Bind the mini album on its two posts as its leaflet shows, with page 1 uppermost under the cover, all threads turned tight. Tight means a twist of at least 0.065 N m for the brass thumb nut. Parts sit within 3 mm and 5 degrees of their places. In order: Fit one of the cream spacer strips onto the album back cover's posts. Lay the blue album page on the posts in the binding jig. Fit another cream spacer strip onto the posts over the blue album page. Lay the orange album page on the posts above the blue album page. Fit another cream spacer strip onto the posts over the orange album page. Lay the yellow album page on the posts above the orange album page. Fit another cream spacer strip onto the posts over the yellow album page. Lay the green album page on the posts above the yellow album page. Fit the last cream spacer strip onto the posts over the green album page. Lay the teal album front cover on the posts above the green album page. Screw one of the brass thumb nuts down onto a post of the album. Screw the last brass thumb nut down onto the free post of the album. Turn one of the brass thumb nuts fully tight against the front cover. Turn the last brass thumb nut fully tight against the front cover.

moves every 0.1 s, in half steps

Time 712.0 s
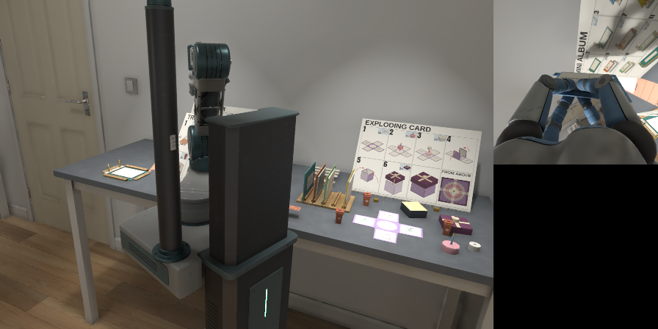C519 R452549626493550586423552464011t500485658i516500657m500515658r484500658e475513501

R372498484500480458500
R374506474497478457500
R375512467494476456500
R378520463493476457500
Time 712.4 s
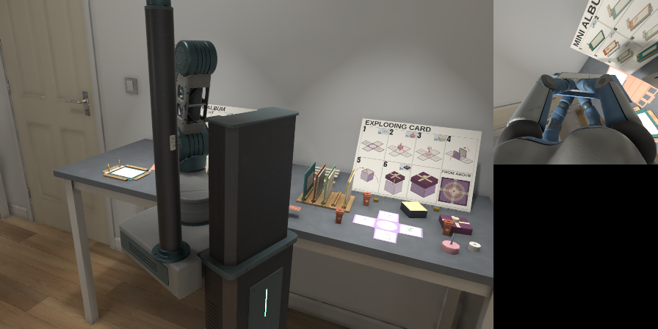C519 R425550622496554584450571451011t500485658i516500657m500515658r484500658e463511507

R381528460493474457500
R383536456490474456500
R390542455491474458500
R394554455490474460500
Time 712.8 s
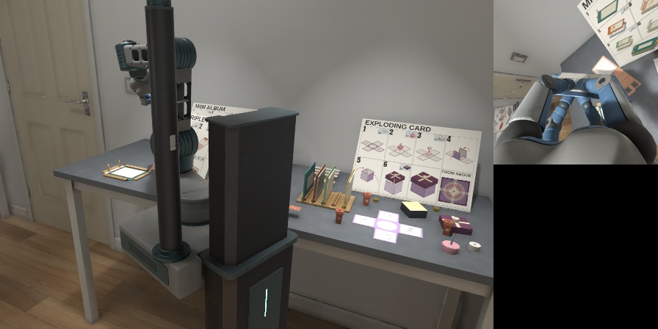C519 R400557613498561579484578439011t500485658i516500657m500515658r484500658e447510512

R399564455491472462500
R409578457492472464500
R419588461495474467500
R433600466497476470500
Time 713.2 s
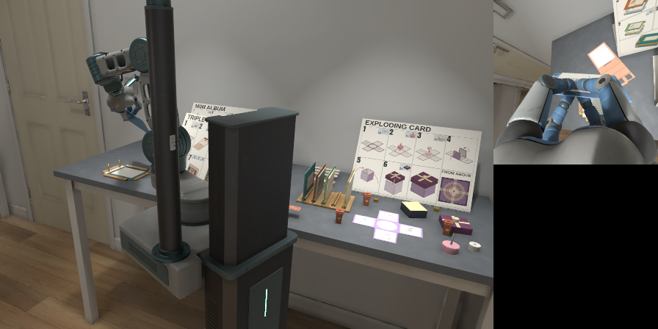C519 R380574604500566575518574435011t500485658i516500657m500515658r484500658e430511515

R442608472499478474500
R458616478501480479500
R473614484503484483500
R487594491504488489500
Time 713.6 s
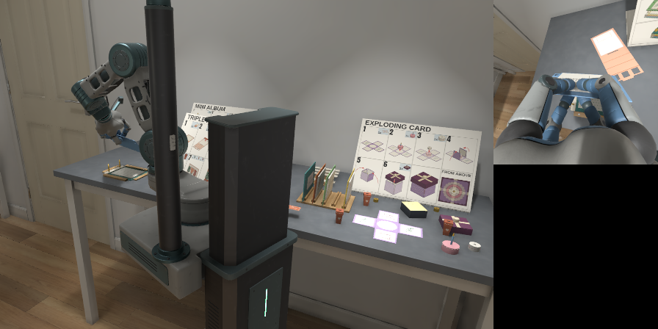C519 R371597599501566576539569439011t500485658i516500657m500515658r484500658e415515518

R493568495502494495500
R499534498
R502510499
R503500501
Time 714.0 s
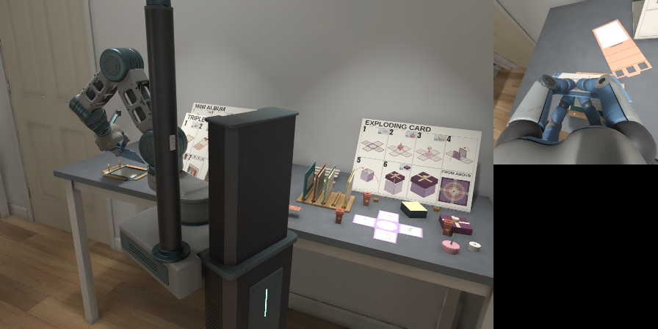C519 R370607599501565576542569441011t500485658i516500657m500515658r484500658e409518520

hold
hold
R501516502m501497498r503500498
R501530502
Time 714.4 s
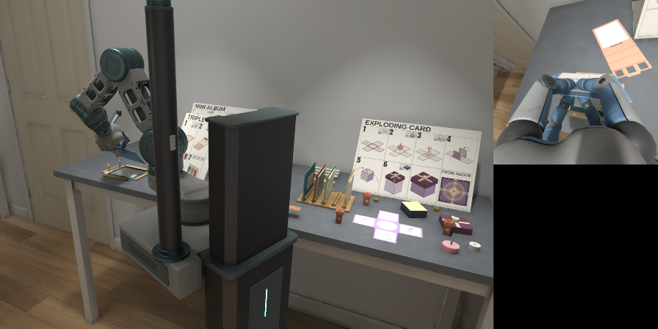C519 R370608599500565576542569441011t500485658i516500657m500515658r484500658e408518520

R501532502m501497498
R500522500t500502499m501497499r503500499
R498520492m501497499
R493520486m501497499
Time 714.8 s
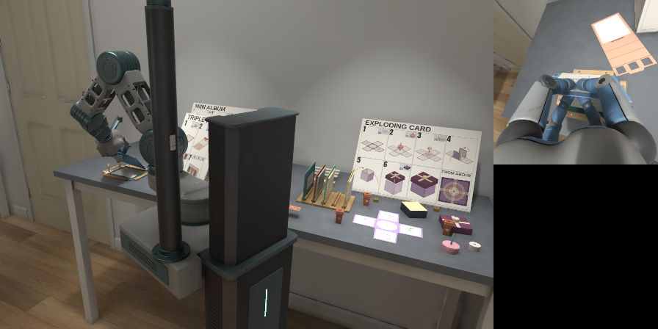C519 R370614599501565576542569441011t500485658i515500657m500516658r484500658e405521521

R487522482
R490524485t500501499i497500499m501498499r502500499
R492522488i499500500m500499500r501500500
R491520491t500499500i502500500m500501500r499500500
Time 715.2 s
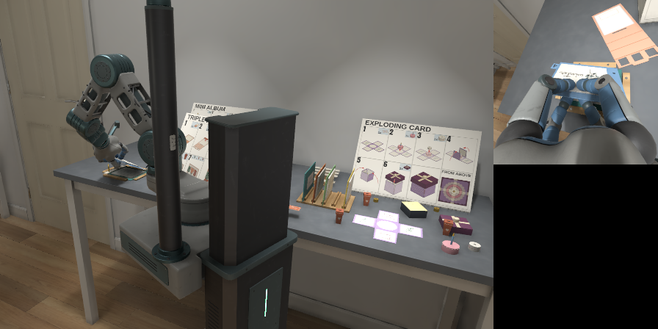C519 R368618595501565576542569441013t500485657i515500657m500517658r484500658e401523520

R490518494t500496500i504500500m500503499r497500499
R491520495t500499500i501500500m500500499r500500499
R491520495t500497500i503500500m500501499r498500499
R493518495t500493500i507500500m500506499r494500499
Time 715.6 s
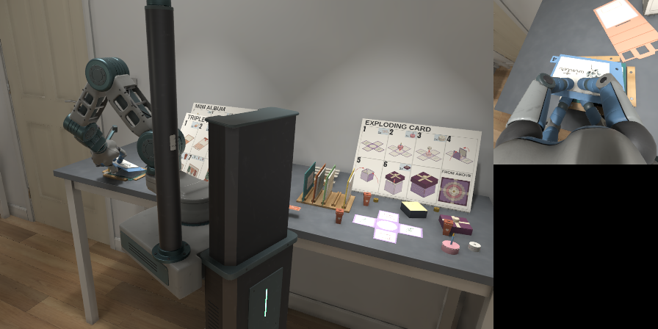C519 R366622594501565576542569441019t500482657i518500657m500520658r480500658e397526520

R492516493498500501500t500480500i520500500m500518499r482500499
R492512493t500490500i511500500m500508499r492500499
R493504490t500487500i515500500m500513500r487500500
R493500486t500494500i507500500m500507500r493500500
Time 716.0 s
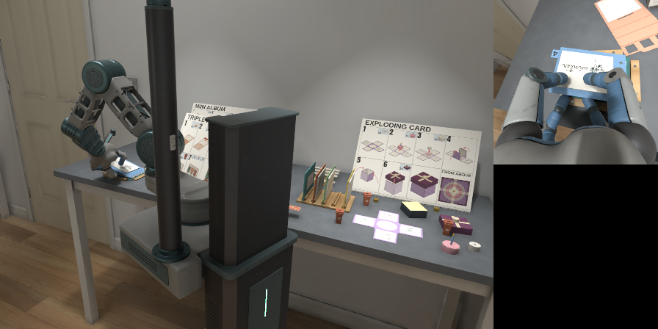C519 R364625593500565576541569441047t500467657i533500657m500533658r468500657e395527520

R492498484i505500500
R494496483t500495500i505500500m500505500r494500500
R496478487492506506500t500485500i516500500m500516500r484500500
R500458491482512513500t500474500i526500500m500526500r474500500
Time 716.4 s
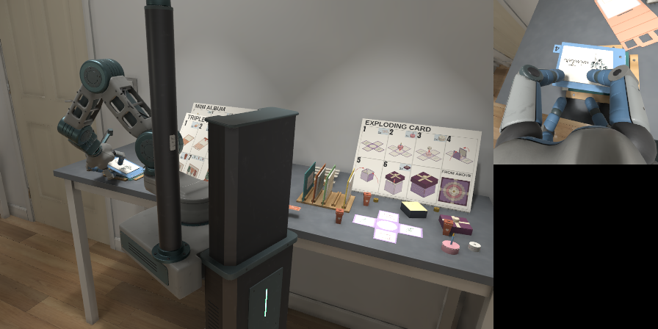C519 R362623589500567575539568439067t500457658i542500658m500542658r458500658e396525517

R507454505469522519500
R511464519458530524500
R513476527455534526500
R515482531454538524500
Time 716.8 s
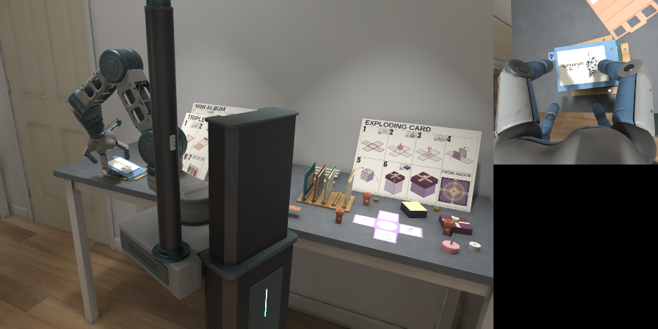C519 R364616590501581558518557420108t500436657i563500658m500563658r437500657e409519523

R516488532454540520500
R515494535455540517500
R516498537453542514500
R516500537454542511500
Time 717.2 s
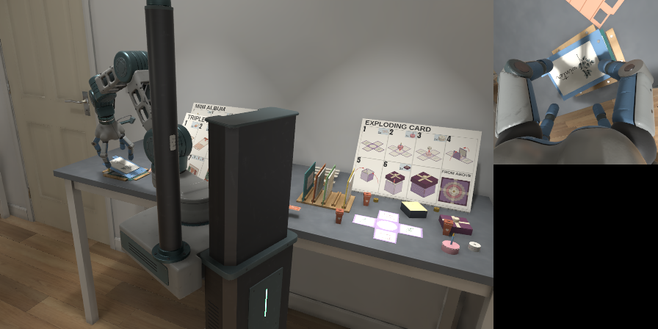C519 R367614596501596529486529405110t500435657i564500658m500564658r436500657e413521535

R516504539459540507500
R518504538464534504500
R515504526479520501500
hold
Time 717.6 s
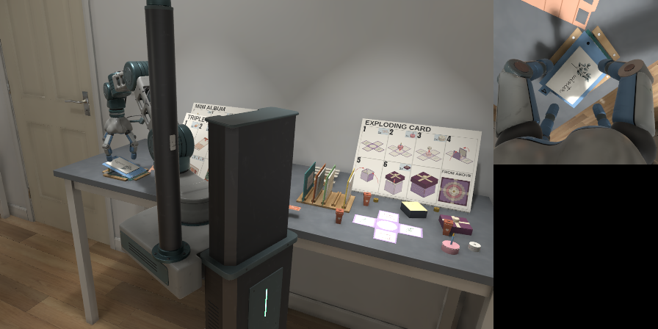C519 R371615603500600501459501409110t500435657i564500658m500564658r436500657e414529549

hold
hold
hold
hold
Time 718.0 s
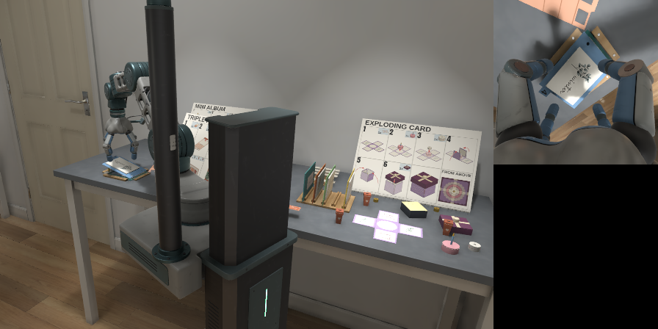C519 R371615603500600500459500409110t500435657i564500658m500564658r436500657e414529549

Ri501500500r499500500
Rt500496501i509500500m500505501r490500501
Rt500486502i527500498m500514502r471500498
Rt500481502i546500490m500523501r459500492
Rt500477499i546500484m500523499r452500481
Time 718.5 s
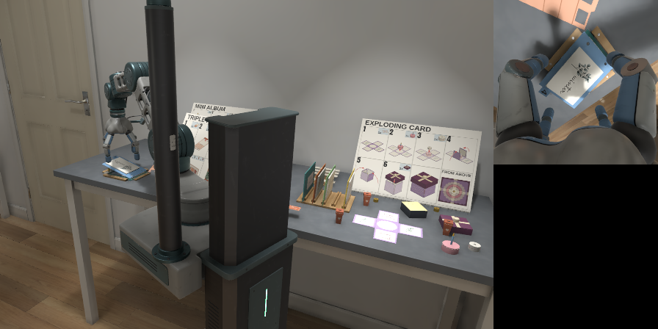C519 R371615603500600500459500409137t500422660i589500657m500578659r411500656e414529549

Ri531500485m500516498
Ri515500490
Ri509500493r492500494
Ri506500495
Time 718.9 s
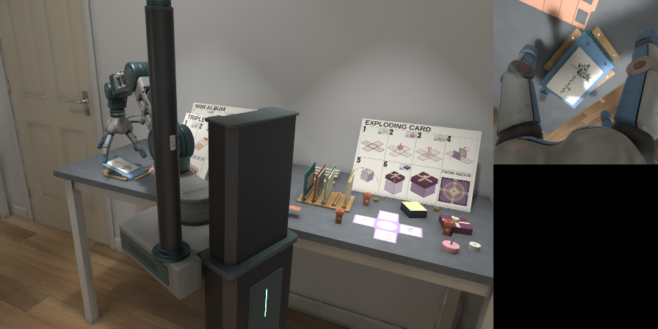C519 R371615603500600500459500409160t500407658i620500641m500593657r378500640e414529549

R500502500501500502500t500506500m500494500
R504518500503500510500t500512500m500488500
R509534500507498519500t500511500m500488500
R509540500509498522500t500511499m500489499
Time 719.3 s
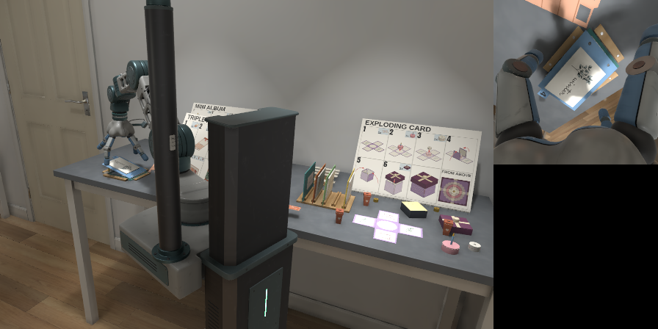C519 R372619603494600503460500408147t500417658i624500638m500583658r376500638e417527549

R505538497508498521500t500510500m500489500
R504534498506498513500t500502500i499500501m500496501r501500501
R502528499t500503500i499500500m500496500r500500499
R500522500t500502500i499500501m500497500r501500500
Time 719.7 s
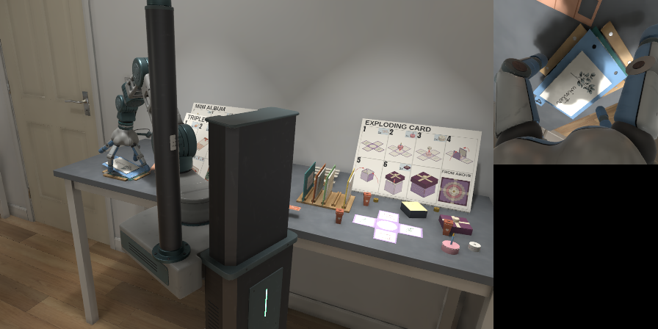C519 R372625603484598507461500408132t500424658i624500638m500575658r376500639e421526549

R500516500t500504500i496500503m500495500r504500503
Rt500508500i501500499m500492500r499500499
Rt500511500m500489500r498500499
Rt500511500m500490500
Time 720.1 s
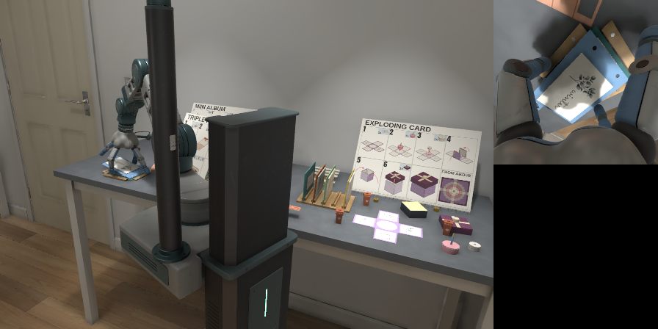C519 R372628603484598507461500408114t500433658i623500639m500567658r377500639e420527550

Rt500501500i501500499m500499500
Rt500502500i496500503m500496500r504500504
Ri495500504
Rt500503500i495500504m500495500r505500504
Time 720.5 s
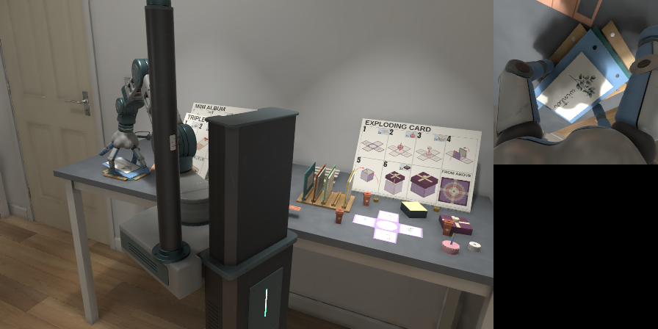C519 R372628603484598507461500408107t500437658i621500640m500563658r378500640e420527550

R500496500t500503500i497500503r504500503
R500492500i497500503r503500503
R500488500i496500503r506500504
R500478500498504501500t500503500i494500505m500495500
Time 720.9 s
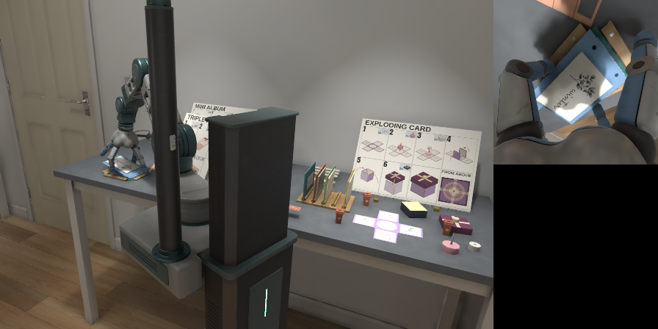C519 R372627603484598507461500408107t500437658i618500644m500563658r382500644e420526549

R500470500498510501500r503500502
R502470499496526500500i496500503r503500502
R504476498491544500500i499500500
R506484499487570500500
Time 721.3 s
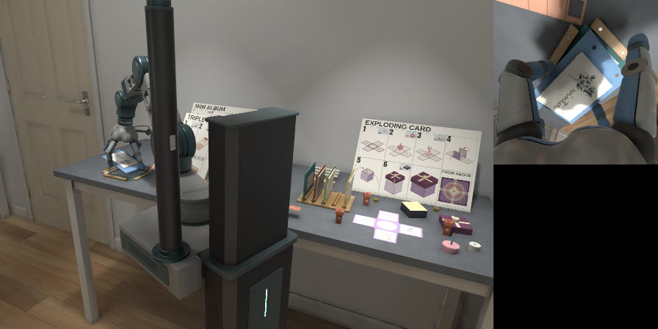C519 R372621603485599506445497417107t500437658i612500648m500563658r388500647e421524547

R509490500485592501500i499500500
R510496497485604501500
R512498497484608499500
R510500497484608499500
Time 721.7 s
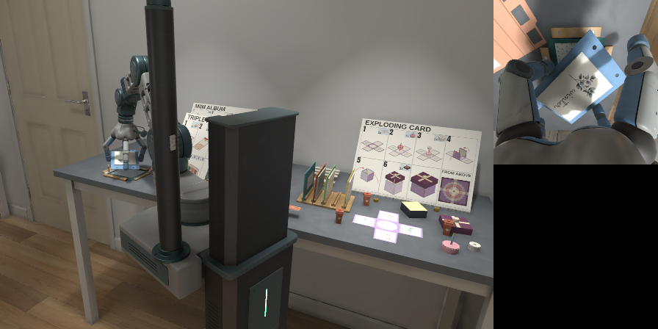C519 R374620603488599505406490466107t500437658i611500648m500563658r388500648e420524546

R511500499487610500500
R510500497488610499500
R510500497489610496500
R510500497489610496500
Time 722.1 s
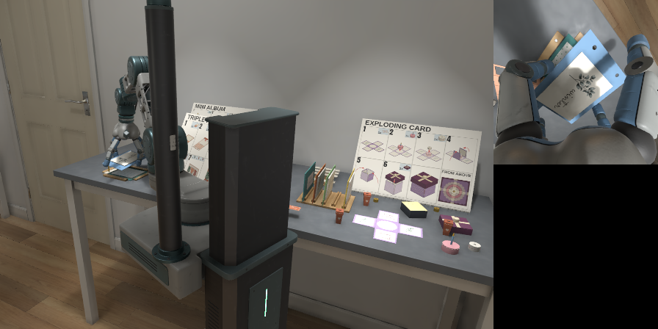C519 R377619602492600503411491545107t500437658i611500648m500563658r388500648e417525545

R510500497490610498500
R511502499492610497500
R511504499494610496500
R510508497496610495500
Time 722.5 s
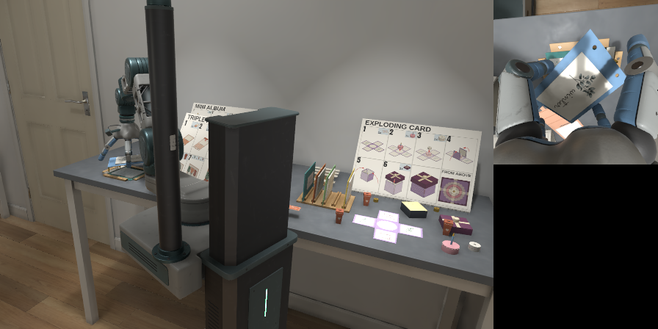C519 R379620602497600501482498598107t500437658i611500648m500563658r388500648e415526544

R510508497496606495500
R506506499498576496500
R504502500499542498500
R502500499499518498500
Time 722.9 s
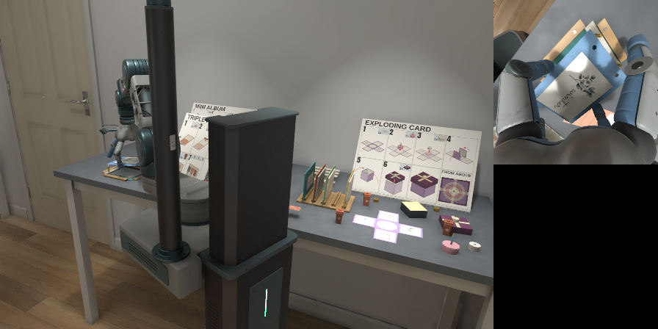C519 R381621601500600500538500592107t500437658i611500648m500563658r388500648e413527544

hold
hold
hold
R490496498
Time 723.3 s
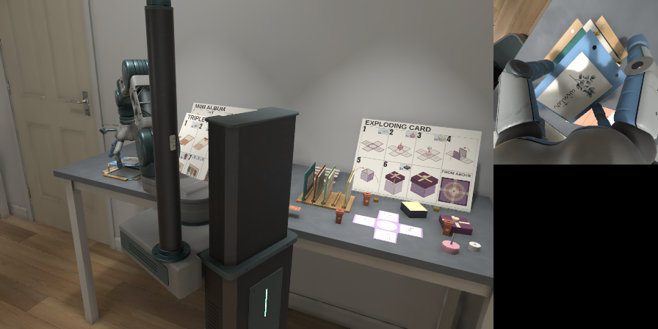C519 R381621601500600500541500591107t500437658i611500648m500563658r388500648e413527544

R479494499
R475496499
R479500499
R488502499
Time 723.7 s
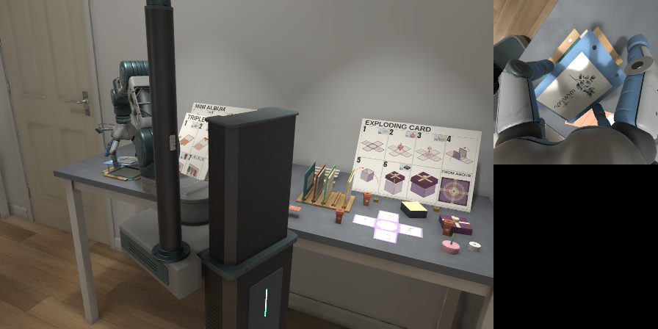C519 R377621601500600500540500592107t500437658i611500648m500563658r388500648e411528544

R496506500
R498508501
R500508500
R500510500
